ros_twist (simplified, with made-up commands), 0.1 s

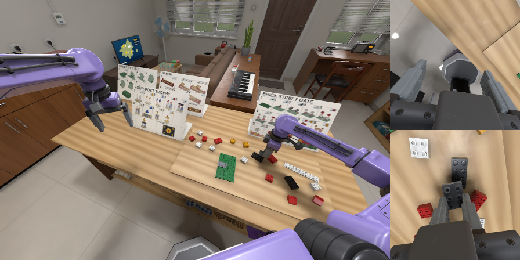R 427 -494 96, 0 -1 -100, 70 -71 1, 25. L 560 177 334, 0 0 -100, 0 -100 0, 94. Base. Camera 129 -21 670, 69 -18 -70, -25 -97 0

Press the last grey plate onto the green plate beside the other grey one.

right_twist: {linear: {x: 0.011, y: 0.283, z: -0.018}, angular: {x: 0.01, y: -0.01, z: 0.34}}
right_gripper: {position: 0.000}
left_twist: {linear: {x: 0.000, y: 0.000, z: 0.000}, angular: {x: 0.00, y: 0.00, z: 0.00}}
left_gripper: {position: 0.094}
cmd_vel: {linear: {x: 0.000, y: 0.000}, angular: {z: 0.00}}
